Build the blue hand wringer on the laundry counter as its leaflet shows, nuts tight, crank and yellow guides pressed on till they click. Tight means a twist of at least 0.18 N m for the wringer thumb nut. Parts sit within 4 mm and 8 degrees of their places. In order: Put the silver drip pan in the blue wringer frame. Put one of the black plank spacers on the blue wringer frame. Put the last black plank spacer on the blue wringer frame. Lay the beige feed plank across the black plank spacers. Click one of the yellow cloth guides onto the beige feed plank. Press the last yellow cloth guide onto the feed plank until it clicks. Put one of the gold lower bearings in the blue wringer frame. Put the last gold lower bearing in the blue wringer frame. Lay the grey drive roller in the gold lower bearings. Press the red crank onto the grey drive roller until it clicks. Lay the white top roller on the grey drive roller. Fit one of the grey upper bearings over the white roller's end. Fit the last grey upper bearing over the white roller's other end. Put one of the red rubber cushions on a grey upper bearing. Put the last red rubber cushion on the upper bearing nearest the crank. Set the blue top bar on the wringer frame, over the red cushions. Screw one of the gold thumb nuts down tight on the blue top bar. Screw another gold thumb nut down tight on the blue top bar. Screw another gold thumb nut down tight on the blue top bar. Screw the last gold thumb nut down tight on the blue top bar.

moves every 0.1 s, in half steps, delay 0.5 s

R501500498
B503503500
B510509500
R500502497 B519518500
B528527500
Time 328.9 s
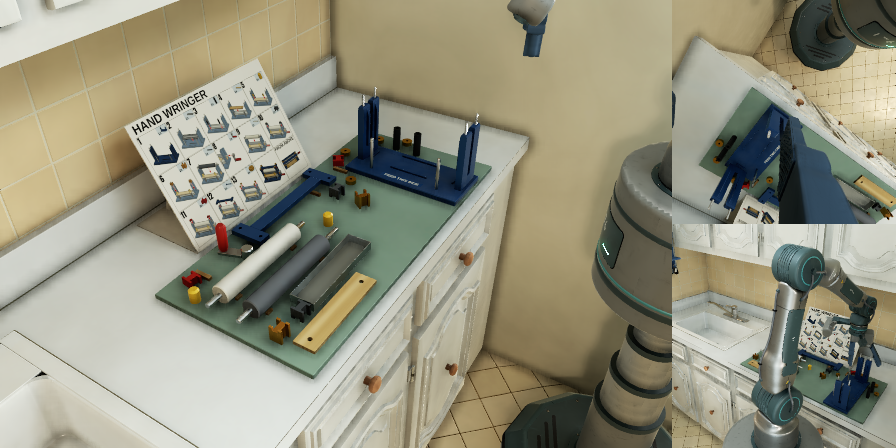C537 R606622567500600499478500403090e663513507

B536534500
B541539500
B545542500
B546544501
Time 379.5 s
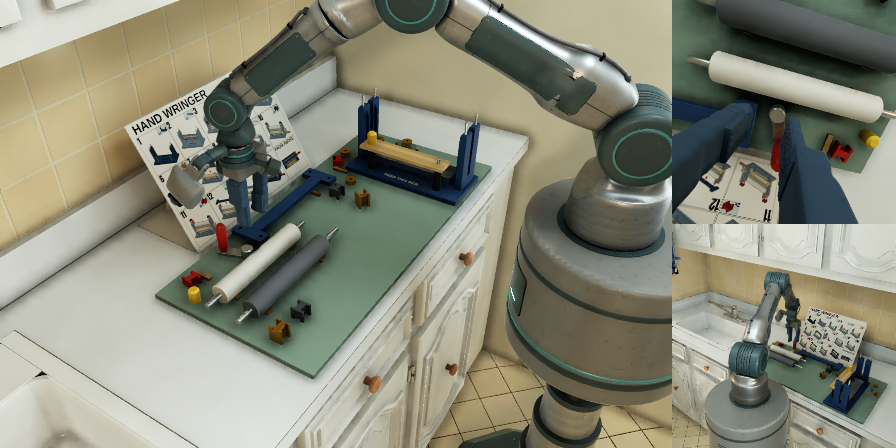C537 R455682498502600500443501418032e531567481

R460524449
R480530473
R493522490
hold
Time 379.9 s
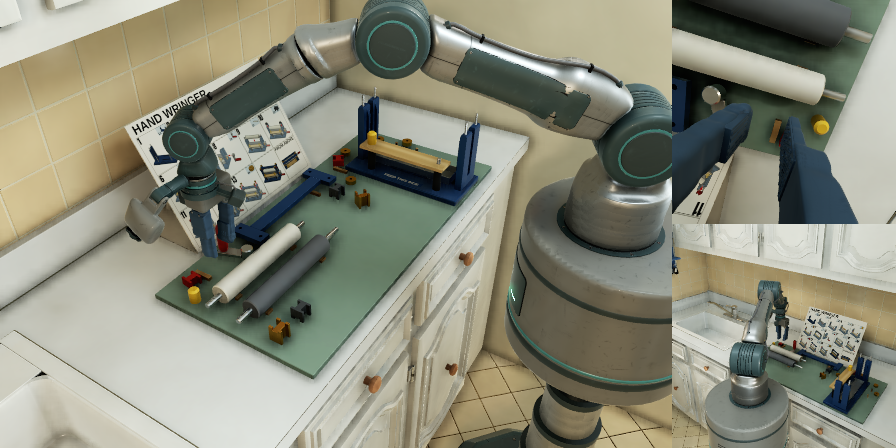C537 R440686480502600500445501417032e523582471

hold
hold
hold
hold
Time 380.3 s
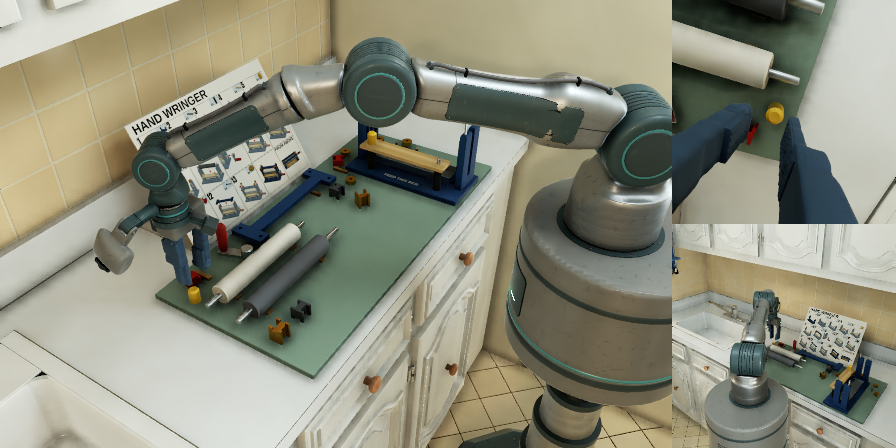C537 R433692470502600500445501416032e520594468

R503500502
R504500505
hold
hold
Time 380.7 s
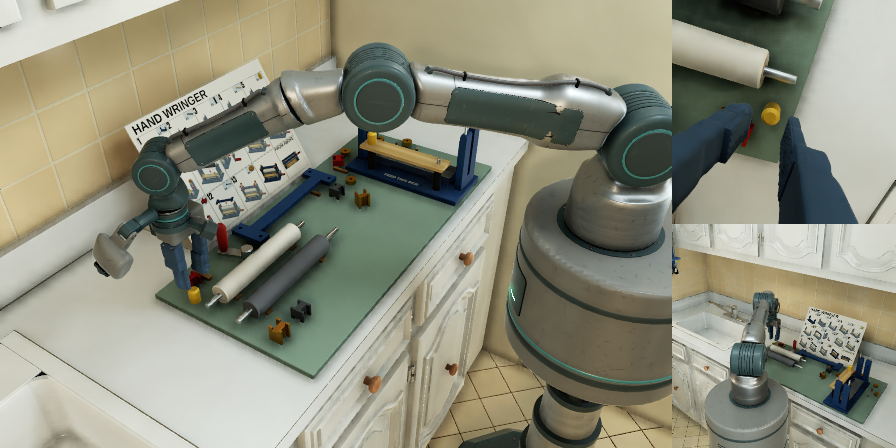C537 R432692470501600500445500416032e520594468

hold
R504518498
R504536498500498503500
R503546500
R502540501
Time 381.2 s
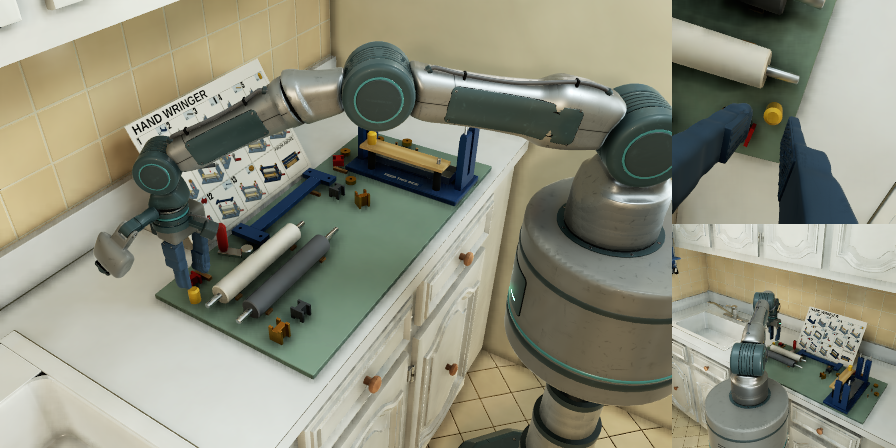C537 R432692471501600500445500416032e520593468

R503532502
R505520504
R503508502
hold
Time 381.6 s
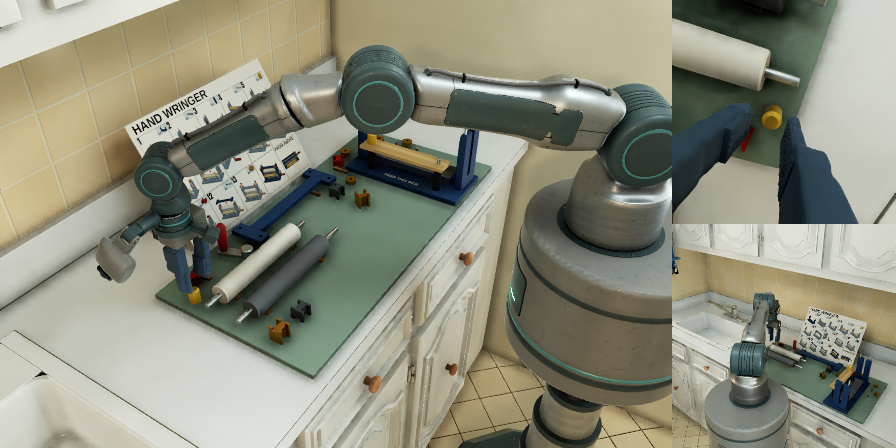C537 R433697471500600500446500416032e520596468

hold
R503500500500500500478
hold
hold
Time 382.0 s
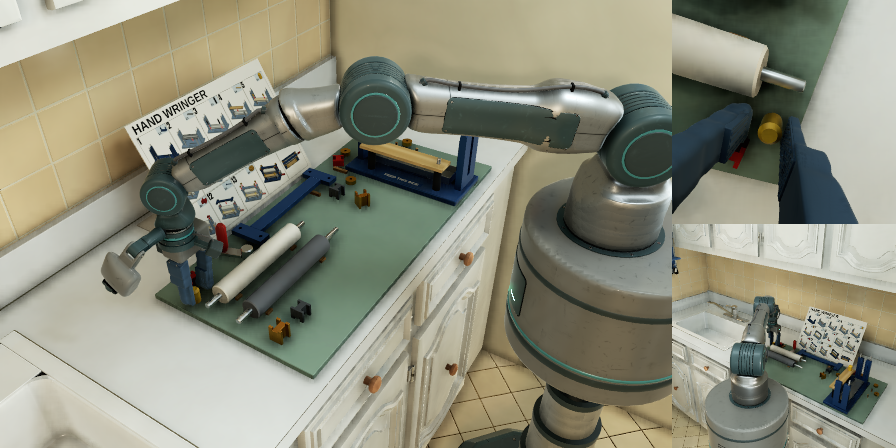C537 R433703471500600500446500416032e519599468

hold
hold
hold
R502472501
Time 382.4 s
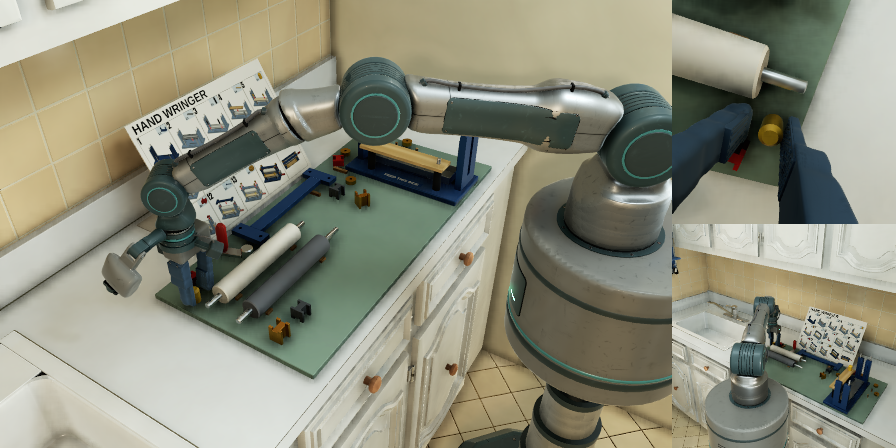C537 R433703471500600500446500416023e519599468

R505442504
R516414509500502500500
R533412519
R556428538
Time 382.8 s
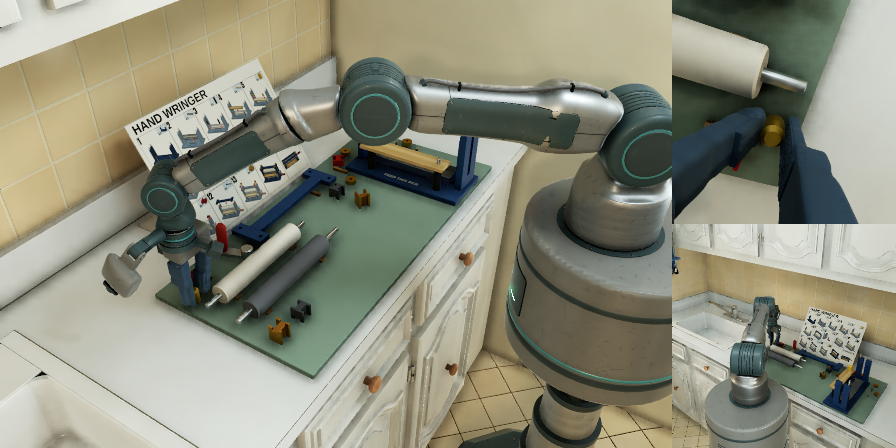C537 R433703471500600500446500416020e519599468

R577456554500502497500
R588478562
R591488562501502498500
R593492563501502498500
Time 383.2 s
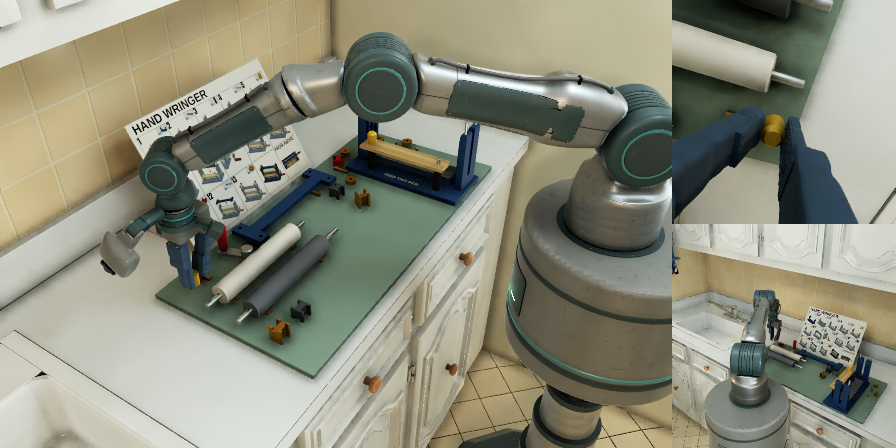C537 R435690472499600500445500416020e521590468

R593492563501502498500
R593492563500502500500
R593492563501504498500
R593492563
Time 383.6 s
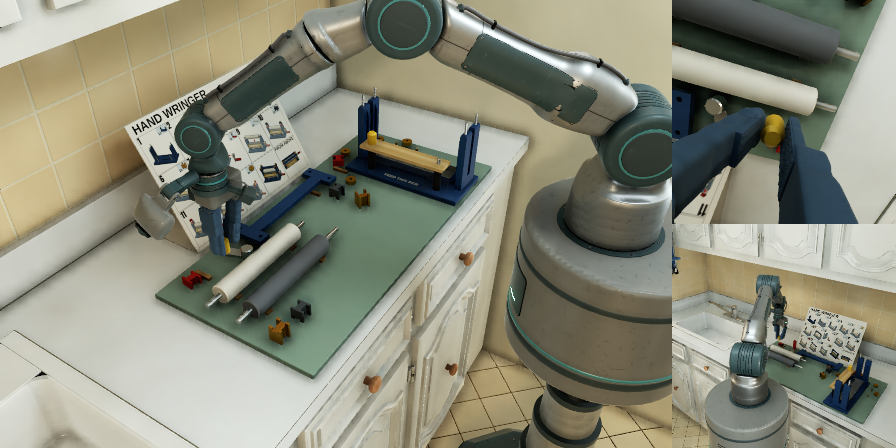C537 R453681485500600500444500417020e532564476

R591494562500502497500
R591494562
R593494563501502498500
R593492563
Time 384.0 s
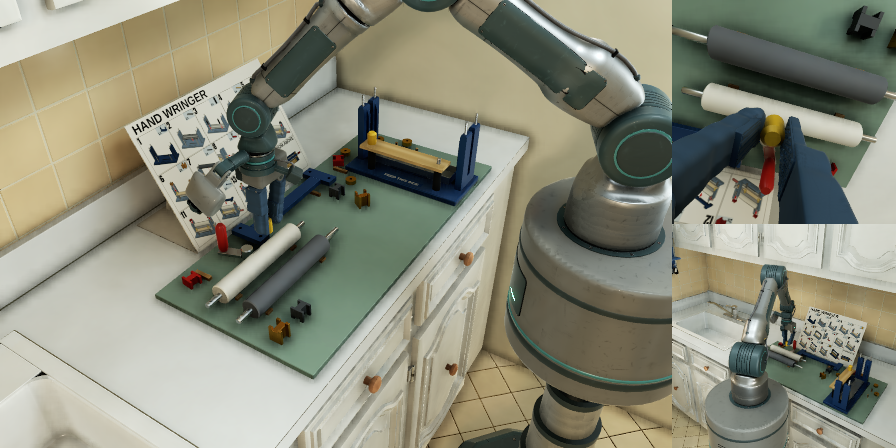C537 R473680499499600500443499418020e542551483

R591492562501502498500
R590492563
R590494563501502498500
R591494562501504498500
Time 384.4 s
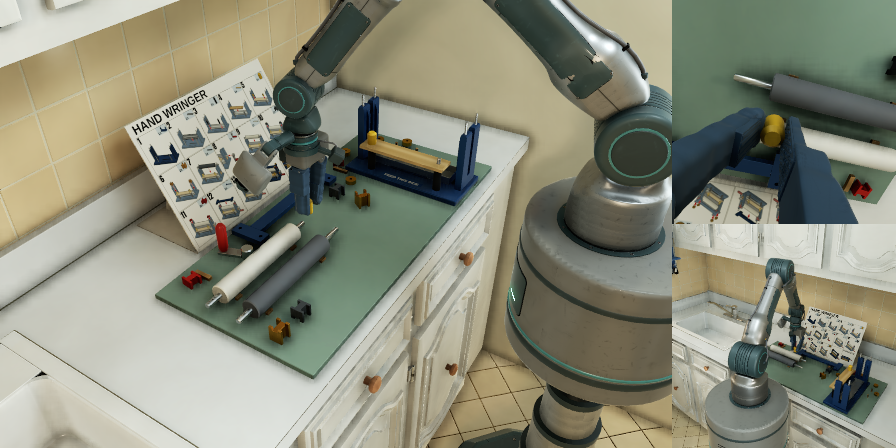C537 R492678512500600500442499419020e551543490

R591492562
R591492562
R591494562501502498500
R591494562
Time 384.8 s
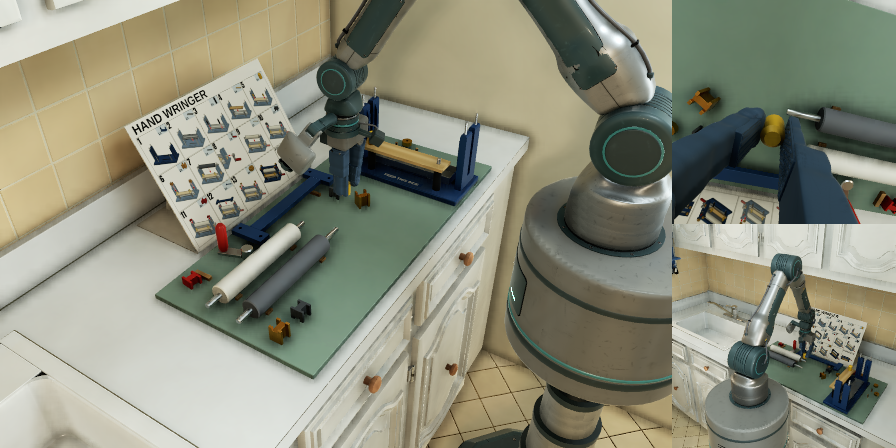C537 R509677524500600500441499419020e559538496

R591492562501502498500
R590492563501502498500
R588494562501502498500
R583496556501502498500
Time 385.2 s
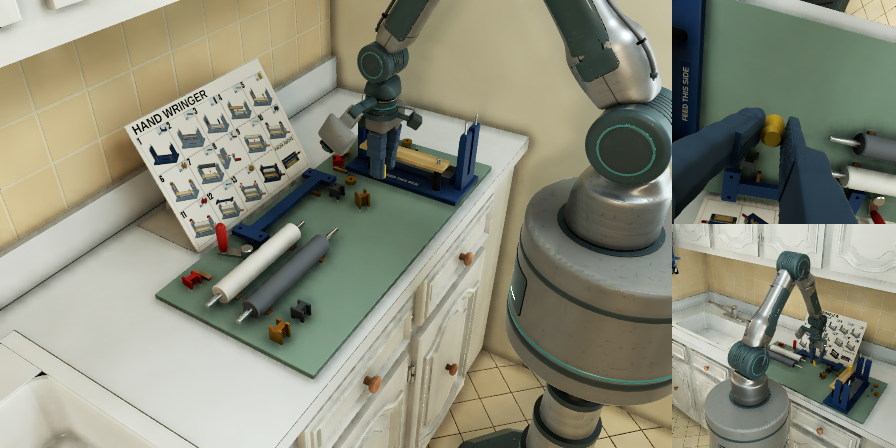C537 R531675539499600499439499421020e573533505

R570500546501502498500
R546512531
R524522518
R510518507
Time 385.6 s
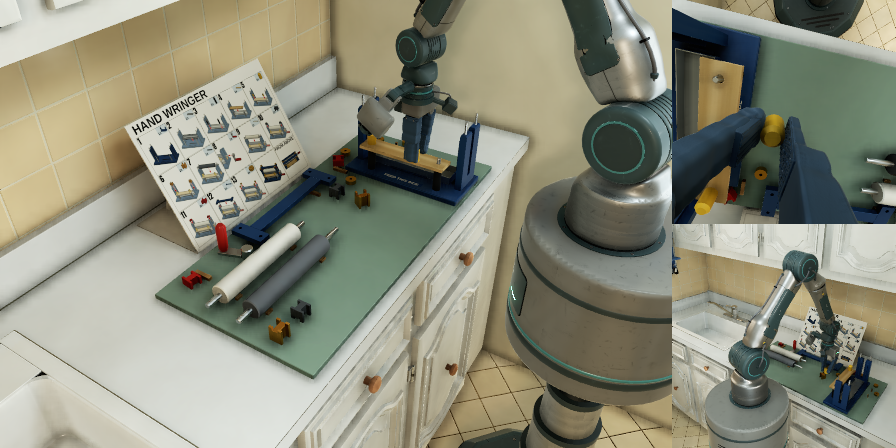C537 R550673553499600499438499421020e583531511

R504506501
hold
hold
hold
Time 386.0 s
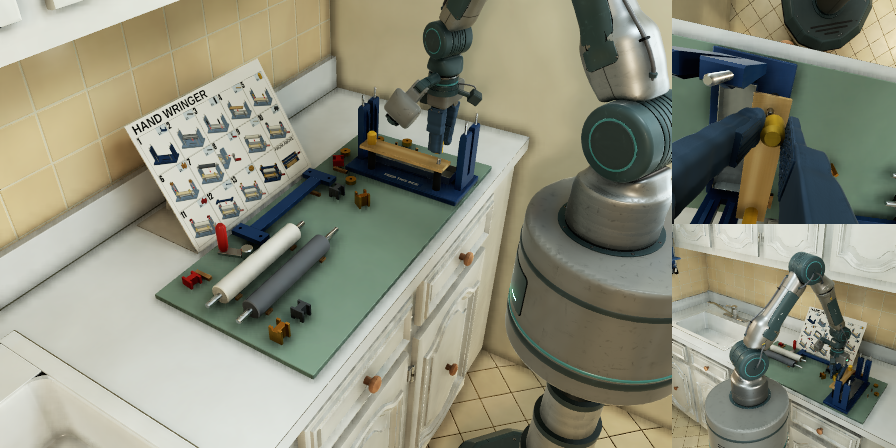C537 R560676560499600499438499422020e588532516

hold
R500500497
R501500496
R501500496
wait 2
R501510498
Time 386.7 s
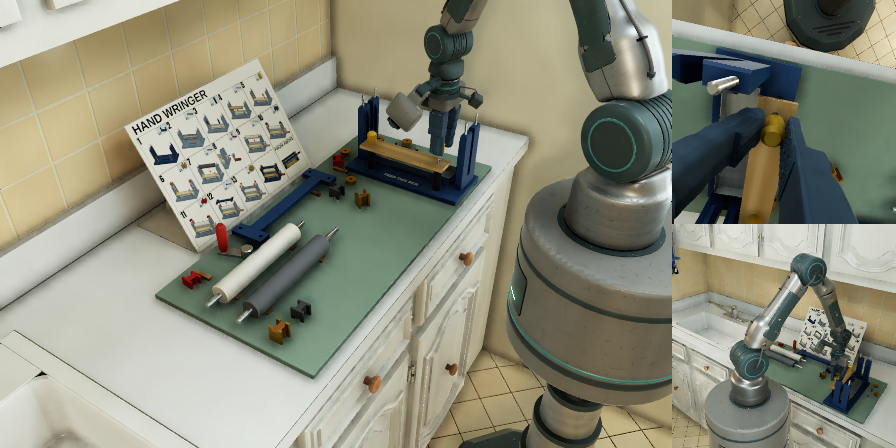C537 R561676561500600500438500422020e588533517

R503518500
R503522500502500501500
R503518500
R502518497
R502518497
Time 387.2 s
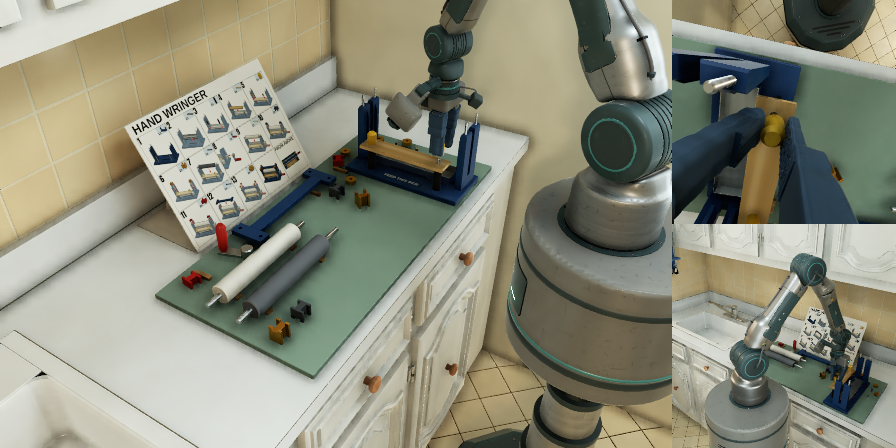C537 R560676560500600500438500422020e588532517

R501518498
R501516498
hold
hold
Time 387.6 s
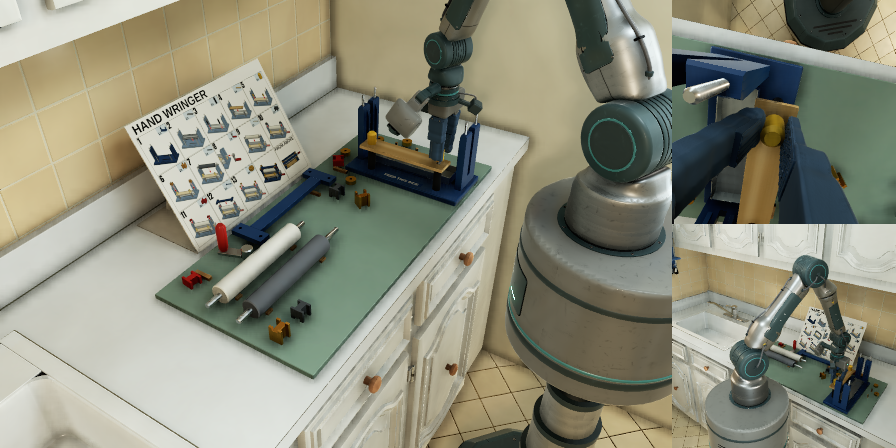C537 R561681560499600500438500422020e586535520

R502504497
R502496497
R502494497
hold
